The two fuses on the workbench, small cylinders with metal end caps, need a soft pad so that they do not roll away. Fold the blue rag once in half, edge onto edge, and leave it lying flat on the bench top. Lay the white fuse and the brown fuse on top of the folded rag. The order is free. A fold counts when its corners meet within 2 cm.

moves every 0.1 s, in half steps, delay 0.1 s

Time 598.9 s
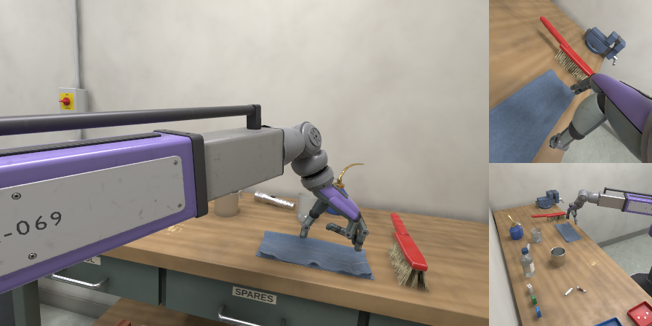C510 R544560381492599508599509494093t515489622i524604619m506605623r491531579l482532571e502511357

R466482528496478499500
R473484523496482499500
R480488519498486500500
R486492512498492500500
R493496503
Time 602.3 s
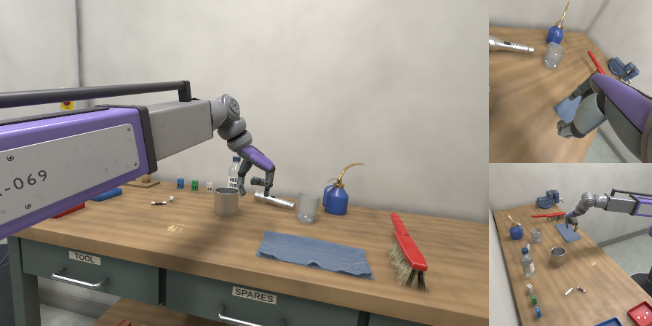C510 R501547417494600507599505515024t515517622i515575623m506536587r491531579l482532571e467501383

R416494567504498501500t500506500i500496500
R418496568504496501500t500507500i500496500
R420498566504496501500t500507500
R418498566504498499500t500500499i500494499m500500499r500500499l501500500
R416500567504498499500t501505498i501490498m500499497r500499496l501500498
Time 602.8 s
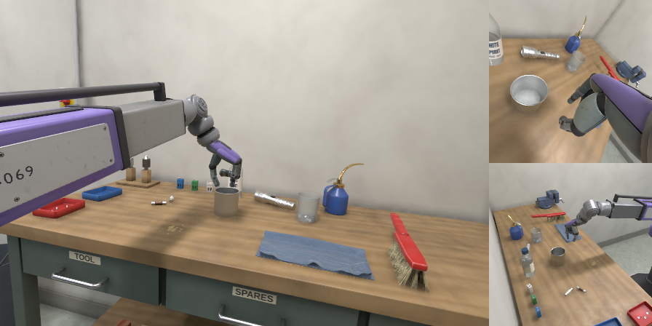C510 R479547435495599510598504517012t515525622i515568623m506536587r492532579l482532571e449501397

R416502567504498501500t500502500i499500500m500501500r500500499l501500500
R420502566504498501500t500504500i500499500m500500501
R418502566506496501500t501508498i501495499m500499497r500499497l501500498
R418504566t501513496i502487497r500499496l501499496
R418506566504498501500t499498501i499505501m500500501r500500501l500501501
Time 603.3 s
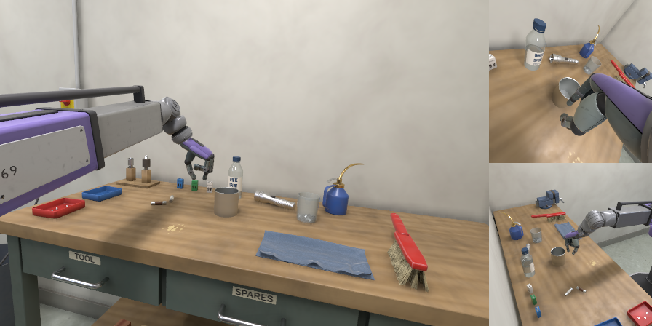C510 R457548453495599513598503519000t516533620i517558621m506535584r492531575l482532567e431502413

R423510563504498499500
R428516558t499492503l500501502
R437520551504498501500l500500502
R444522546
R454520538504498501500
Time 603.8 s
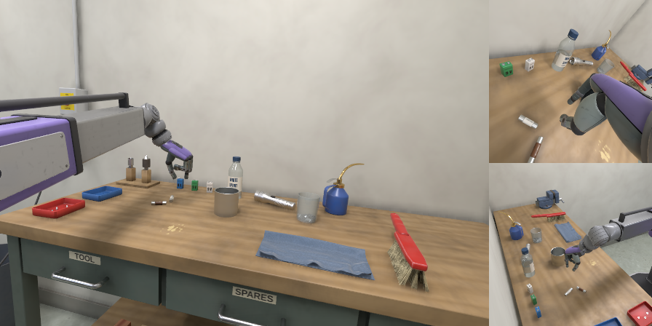C510 R439553468495599515598502520010t515527622i515568623m506536587r492531579l482532570e415506426

R460516531
R469512523502498500500
R476510518
R486506512
hold
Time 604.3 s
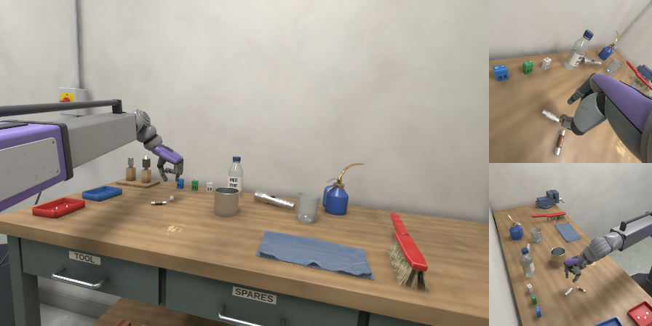C510 R431557475495599516598501522010t515527622i515568623m506536587r492531579l482532571e408510432

R500498498
R501496496
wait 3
R503496496
hold
R503496496
hold
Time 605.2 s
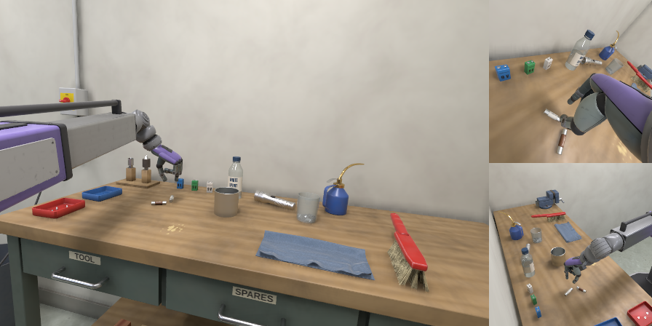C510 R431557475495599516598501522010t515527622i515568623m506536587r492531579l482532571e408510432

hold
R502516500
R503538507502502500500
R502554511502504500500
R500560510
R499556508500502500500
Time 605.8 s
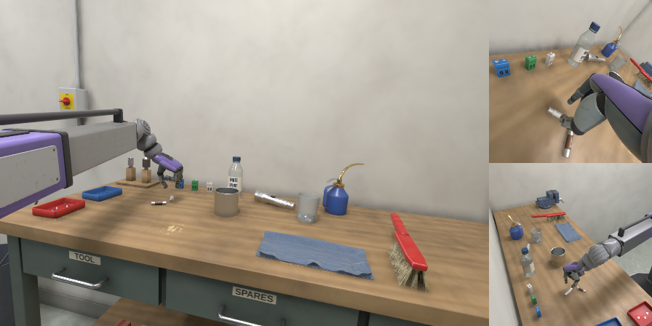C510 R431567477495598517598501520010t515527622i515568623m506536587r492531579l482532571e408519434

R499548506
R501534504
R502524502
R502512500
R500502498
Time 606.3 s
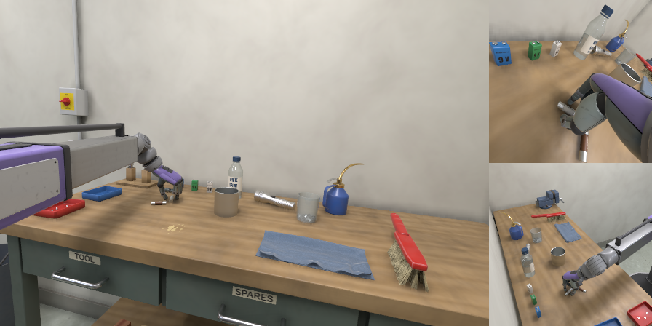C510 R430576479495598517598501519010t515527622i515568623m506536587r492531579l482532571e407526436

Rt500503500i500497500
Rt500506500i501494499
hold
Rt500506500
Rt500506499i500501500
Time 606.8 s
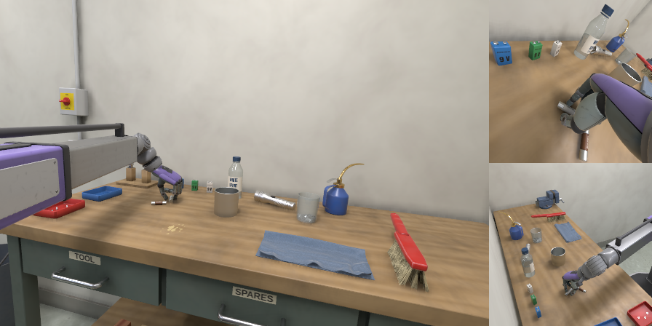C510 R430576479495598517598502519003t515531622i516562622m506536587r492531579l482532571e407526436

Rt500506500i499503501
hold
Rt500505500
Rt500506499i500498499
Rt500507499i501496499
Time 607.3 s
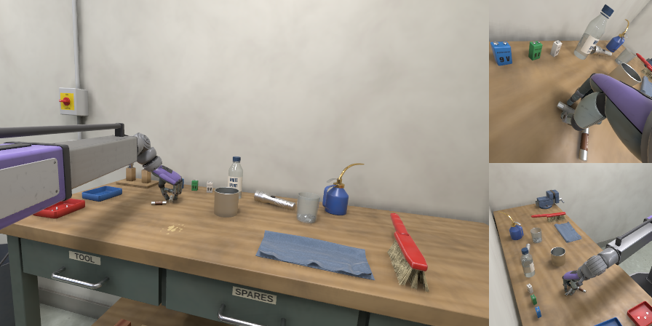C510 R430576479495598517598502519000t515535623i515564622m506536587r492531579l482532571e407526436

Rt500506499i500498500
Rt500502499i500505501
Rt500506497i500501500m500500499r500500498l501500499
Rt501510496i501495499m500498496r500499496l501499497
Rt501514495i501489498l502499496
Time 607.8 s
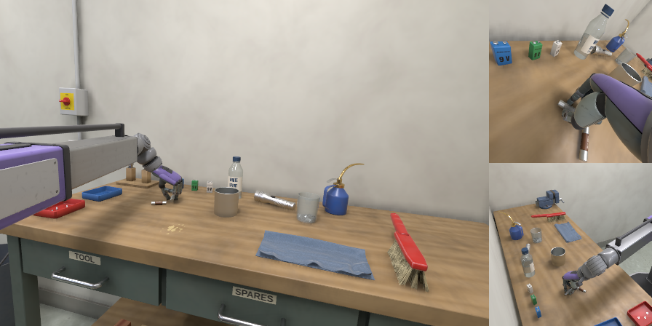C510 R430576479495598517598502519000t516539621i516565623m506536586r492531577l482532569e407527436

R503488496t501512496i501489498m500498496r500499496l502499496
R503476496m500498496r500499496l502499496
R503462496m500498496r500499496l501499496
R505452495t501512496i502489498m501498496r500499496l501499496
R510448488t500510496i501491498m501498496r500499496l501500496
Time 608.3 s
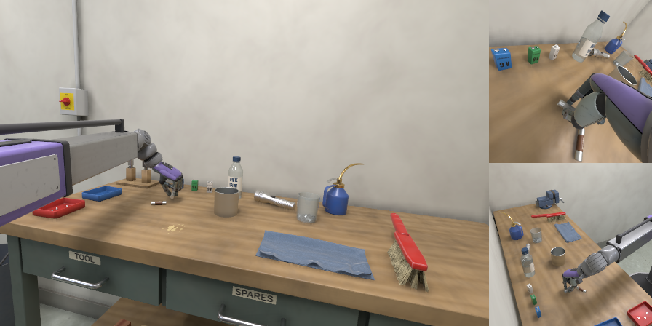C510 R431569478495598517598501519000t516540621i515564623m506534583r492530572l484530563e408521435

R516450483t500506498i501495499m501499496r500499496
R517456483i500498500m500499496r500499496l500501499
R515464487m500499496r500500497
R510478490m500499496l500501502
Ri501496499m500499496
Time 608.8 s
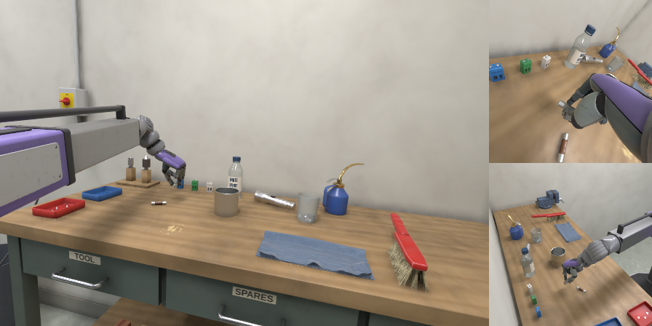C510 R434560475495598517598501519000t516540622i515565623m507534579r492529568l484531560e410513432

hold
R500498498
hold
hold
R514498480500502500500
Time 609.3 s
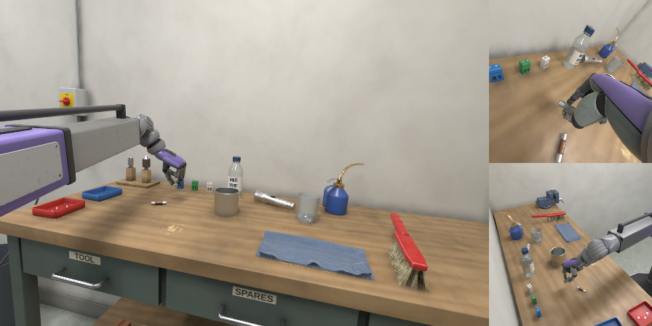C510 R434560475495598517598501519000t516540622i516565622m507533577r492529568l483531560e410513432

R529500463500504500500t500505498r499501500l500500502
R545500443502504502500
R553502433500504502500
R564502423500506500500
R568502419500508500500t500507498i500494499r500500498
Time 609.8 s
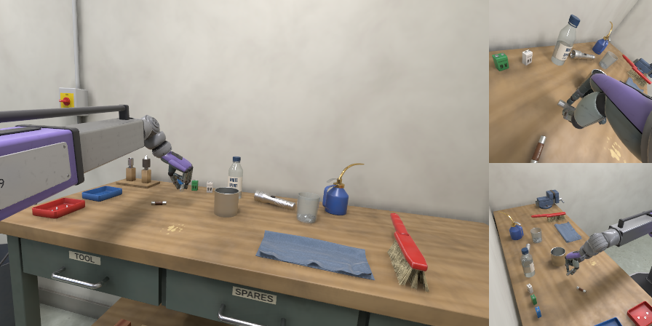C510 R445561461495598517599502516000t516540622i516565622m507533577r492530570l483531561e420514419

R575502418500508500500t500508498i500492499m500500498r500500496l501500499
R578504419498508500500t501509497i501491499m500499496l501500498
R580504420498508500500t501510496i502490498m500499496r500500496l501500497
R580504424500508500500t501511496i502489498m500499496r500500496
R580504424500508498500t501512495m500500497r500500496
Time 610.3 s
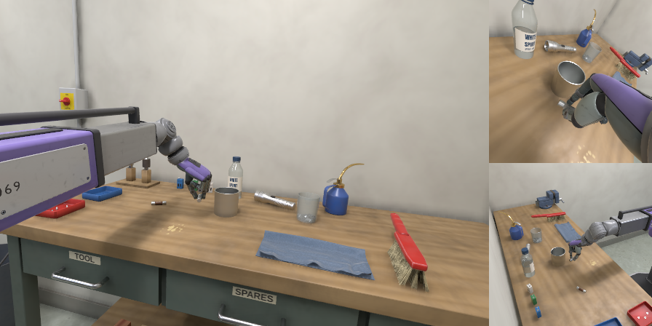C510 R466562441496598518600502509000t515541622i516564623m507533573r492529566l483531558e436515401

R580504424498508498500m500500497l500500499
R580504424498508500500t501513495i501489498
R582504424500508500500
R585504429500510500500
R590504434498510500500
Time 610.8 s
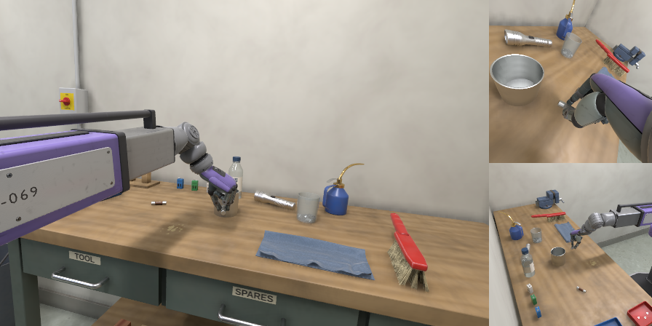C510 R487564422497598518600502502000t515541622i516564622m507533571r492529564l483531557e453517384

R591506440498508500500
R592506442500508498500
R594506443500508498500
R594504443498508500500
R594504445500510500500
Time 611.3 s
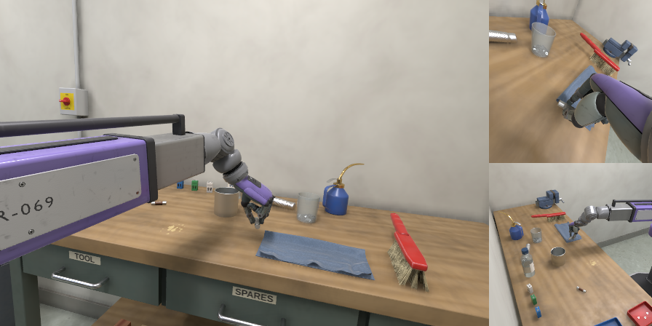C510 R511566407498598517600503495000t515541622i516564622m507533571r492529564l483531557e472518374

R594504445500510498500
R595504449500508498500
R596504455500508498500
R591504462498508498500
R584504467498506500500
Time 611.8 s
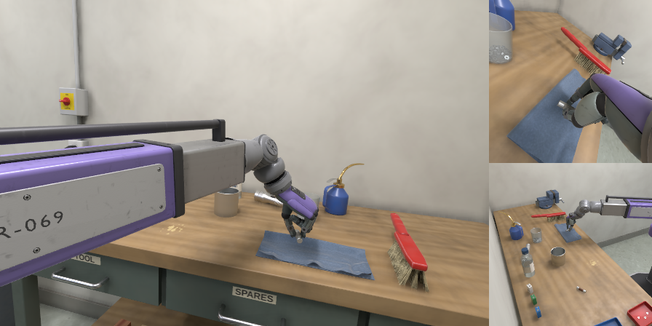C510 R536567395500598518599502487000t515541622i516564622m507533571r492529564l483531557e492519366

R572506473500504500500t502514494
R561512479500504498500
R541522485500504498500t502513495i501491498
R522530492t502509497i500495499
R507528495t502508497i500496499m500500501l501500502
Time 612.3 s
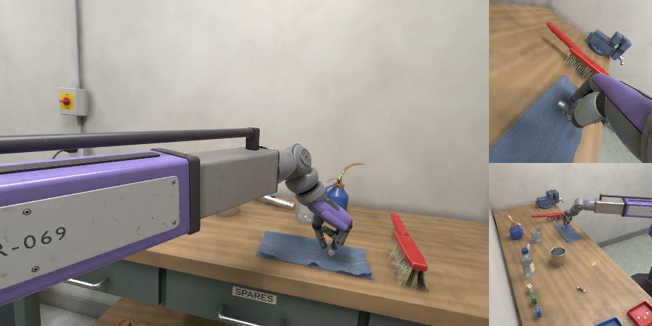C510 R550572390500598518599503484000t515541622i516564622m507533570r492529564l483531557e505523364

R501522496t501505498i500497500r499500500
R498512498t500502499i500499500r499500500l500500501
Rt499500500i500499500m500500499r500500499l500500499
Rt499500500i501500500m500500499r500500499l500500499
R500500500t500499500i500501500
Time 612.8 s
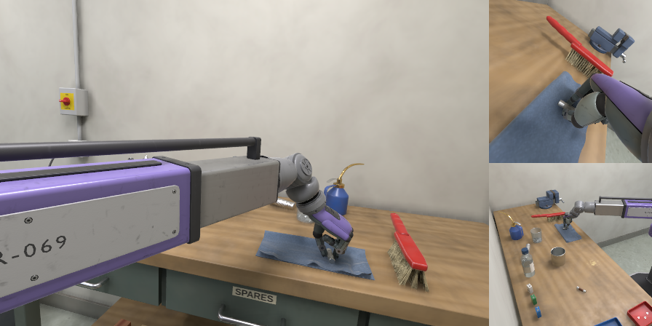C510 R550575390501598518599502484000t515539623i516565623m507533571r492529565l482531557e505526363

hold
Rt500497499i499503500
Rt500491499i499507500m500500505r500500503l500500502
Rt500485499i500508500m500501506r500501507l500500508
Rt500490500i500504500m500502511r500501506
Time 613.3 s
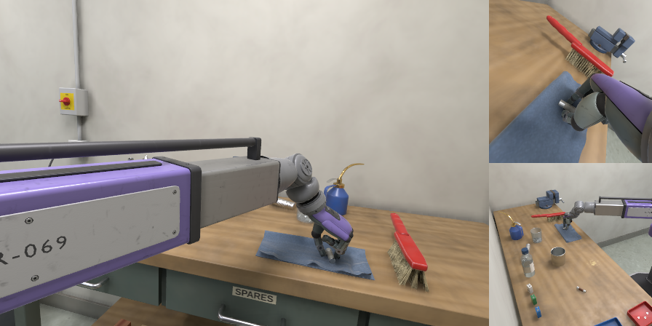C510 R550575390501598518599502484006t515531622i515571623m507533575r492529567l482531559e505526363

Ri500499500m500502506l500501507
Rt500500501m500502505r499501503l500501503
Ri500497500m500502506r499501507l500502507
Rt500504499i500494499
Rt501509498i501489499m500499501r500500501l501500502
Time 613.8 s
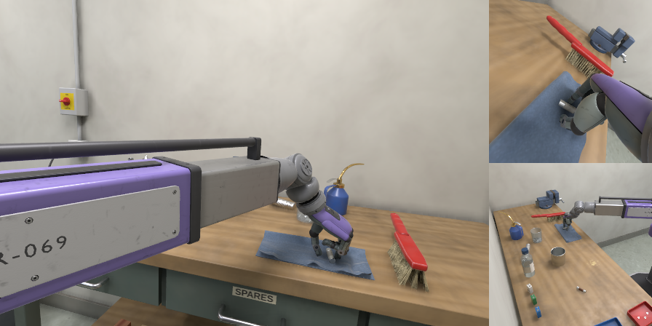C510 R550575390501598518599502484011t515527622i515569623m507536585r491531577l482532569e505526363

Ri501492499m500498496r500499496l502499496
Rt500505499l502499496
Rt499494502i499506501m500501503r500500502l500501502
Rt499492502i499508501r500501503
Rt499493501r500501503
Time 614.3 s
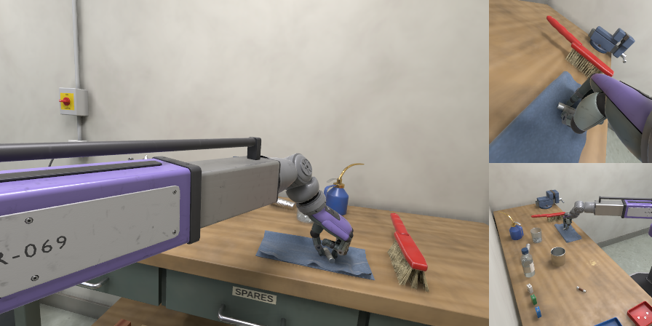C510 R550575390501598518599502484007t515530622i515566623m507536585r491531577l482532568e505526363

R498500500t500497500i500502500l500501502
hold
hold
hold
hold
R496480499
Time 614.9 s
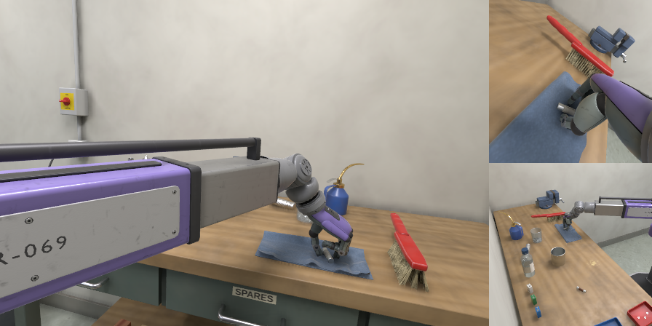C510 R550576390501598518599502484010t515528622i515568623m507536587r491531578l482533570e504526363

R491462502500498500500
R477450512500490498500
R459448523498480498500
R438448535498472498500
R427454543498466498500
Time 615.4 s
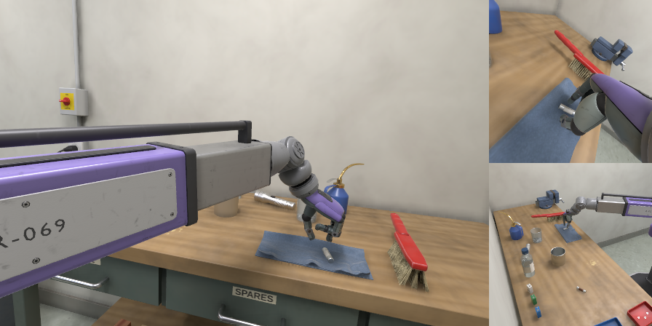C510 R542564395500599517600501496011t515527622i515568623m507536587r491531578l482533570e498517364

R420460546498464498500
R420468546498462498500
R418476547498462498500
R418484547498462498500
R420488548498462498500
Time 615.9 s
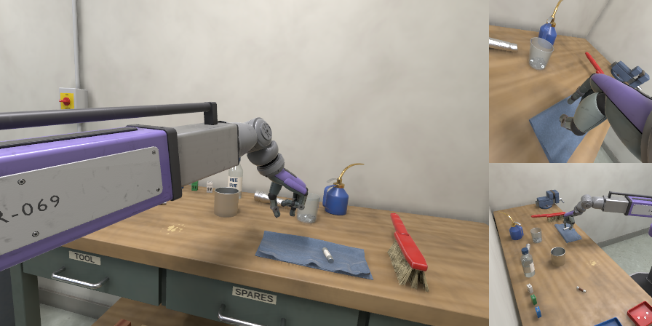C510 R521556407498599514596498530011t515527622i515568623m507536587r491531578l482533570e482511367

R420488548498462498500
R420488548498462500500
R418488547498462500500
R418488545498462498500
R418488547498462498500
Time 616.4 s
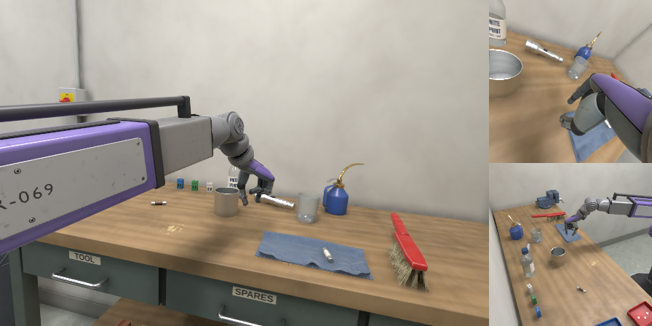C510 R499554420496599510580497560011t515527622i515568623m507536587r491531578l482533570e469509373

R420490548498462498500
R420490548498462500500
R420492546498462500500
R418492547500462498500
R418492547500462498500
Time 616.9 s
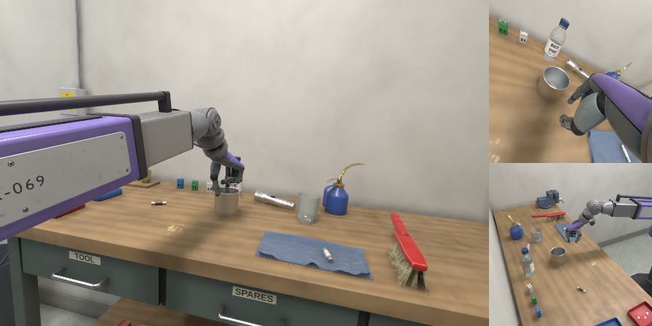C510 R477552432496600506555497584011t515527622i515568623m507536587r491531578l482533570e458507380

R420492546498462500500
R420494548498462500500
R420494548498462498500
R420494548498462498500
R418494547498462500500
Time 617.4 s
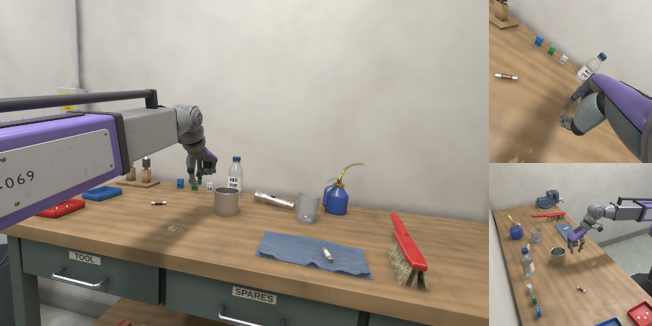C510 R456550444497600503524498597011t515527622i515568623m507536587r491531578l482533570e448505391

R420496548498462500500
R420498546498462498500
R425506543500464498500
R431514540500466500500
R438518537498470500500
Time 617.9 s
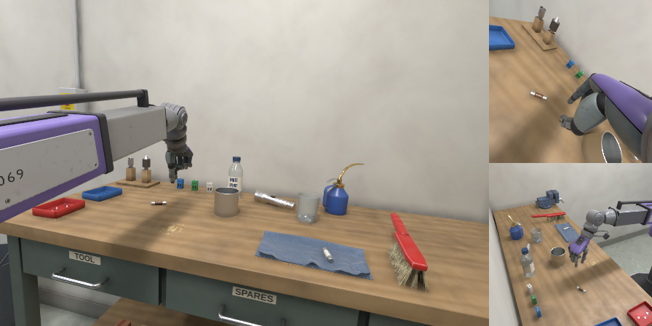C510 R435552456499600500490500600011t515527622i515568623m507536587r491531578l482533570e438505404

R445518532498474500500
R452516528500478500500
R463512522500482500500
R471508515500486500500
R478504510500490500500
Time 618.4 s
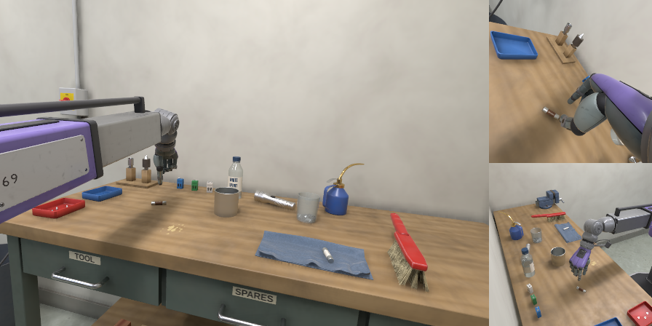C510 R424556463500600499472501596011t515527622i515568623m507536587r491531578l482533570e432508413

R489502504
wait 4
R502496498
R503496496
R503496496
hold
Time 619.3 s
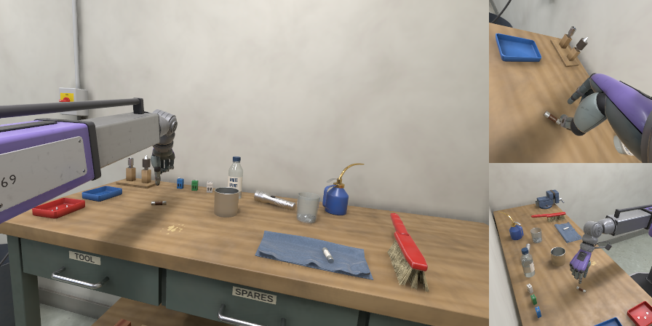C510 R422556464500600499470501595011t515527622i515568623m507536587r491531578l482533570e431509414

hold
R502518498
R504538499
R504556499
R505560497500502500500
R505558497
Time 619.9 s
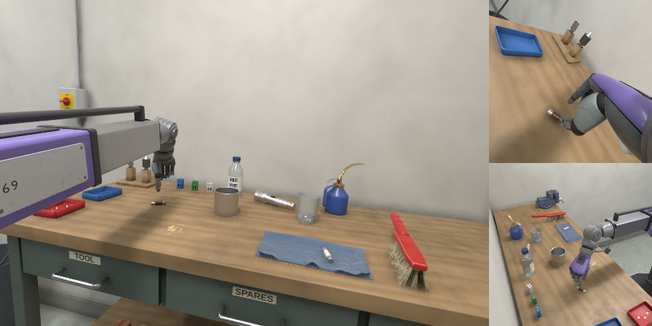C510 R423565464500600499470501595011t515527622i515568623m507536587r491531578l482533570e432518414

R503548496
R503536496
R500522498500500498500
R500512498
hold
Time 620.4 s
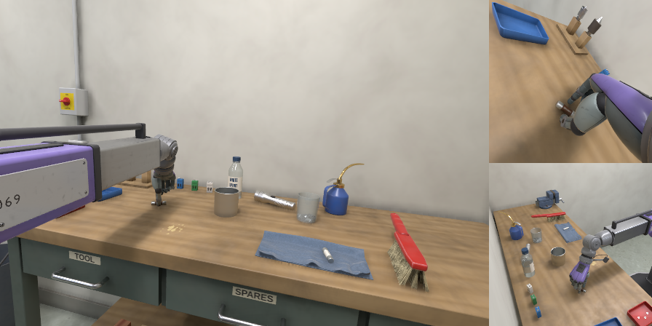C510 R423576464501600498471502596011t515527622i515568623m507536587r491531578l482533570e431525414

hold
Rt500503500i500499500
Rt500505500i500497500
hold
Rt500505500i500497500
Rt500505500i500496500
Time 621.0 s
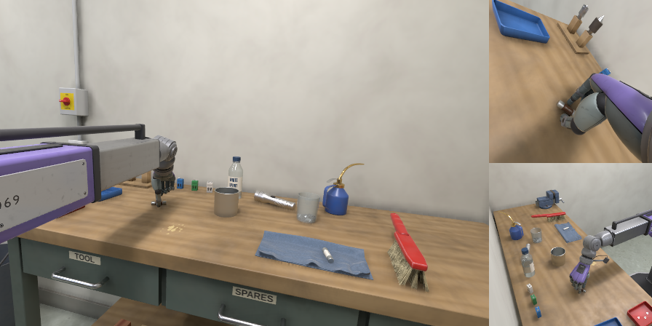C510 R423576464501600498471502596007t515529622i515566623m507536587r491531578l482533570e431525414

Rt500505500i501495499
Rt500506499i501495499
Rt500506499
Rt500506500i499503501
Rt500503500
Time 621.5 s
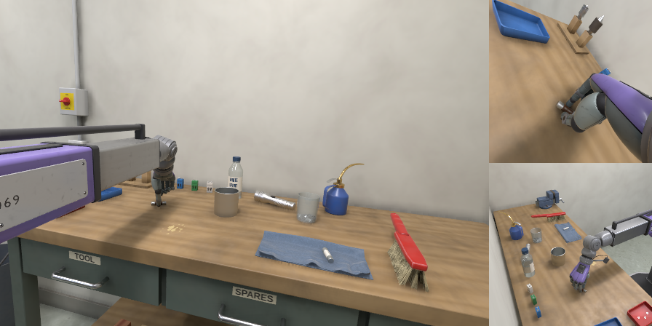C510 R423576464501600498471502596000t515533622i516560622m507536587r491531578l482533570e431525414

Rt500500499
Rt500499499i500498500
Ri500496499
Ri500495499
Ri500497499
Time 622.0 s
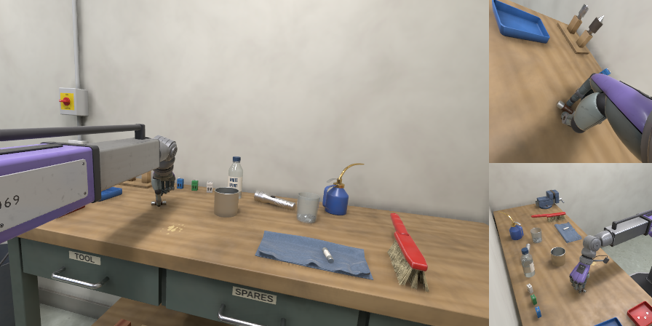C510 R423576464501600498471502596001t515532622i516561622m507536587r491531578l482533570e431525414

Ri499503500
Rt500503500i499505501
Rt501507498i500500501m500499498r500499497l501499499
Rt501512497i501493499m500498496r500499496l501499496
Rt501512496i501490498m500498496r500499496l502499496
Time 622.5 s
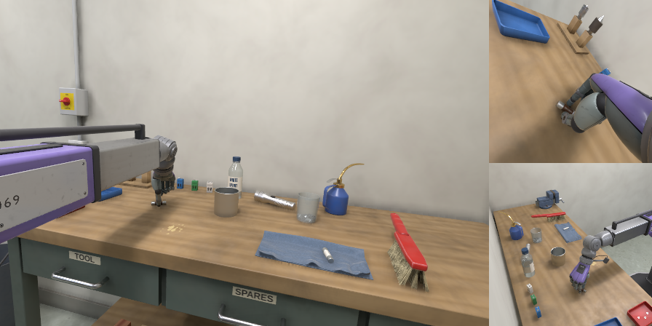C510 R423576464501600498471502596000t515535621i516562622m507536586r491531577l482532569e431525414

Rt501512496i501489497m500498496r500499496l502499496
Rt501512496m500498496r500499496l501500496
R502494498m500498496r500499496l501499496
R502484498m500499496r500499496l501499496
R503470496i502489497m500499496r500499496l501500496
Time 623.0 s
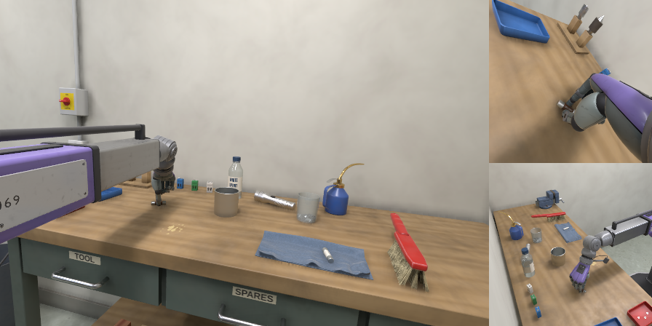C510 R423575464501600498471502596000t515537621i516561622m507533580r492529572l483531562e432524414

R503456494m500499496r500499496l500500497
R507450493m500499496r500499496l500500498
R514448488m500499496r500500496l500500498
R517452485
R517458485m500500497r500500497
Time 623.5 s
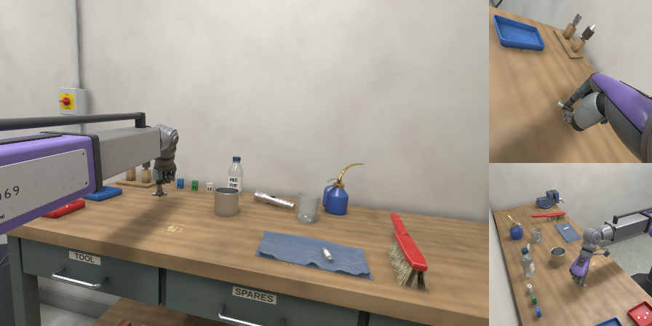C510 R425565463501600498471502596000t515537621i516561622m507531574r492528567l483531557e434515412

R512472488
R507486493t502511496m500501498r500500497
hold
hold
hold
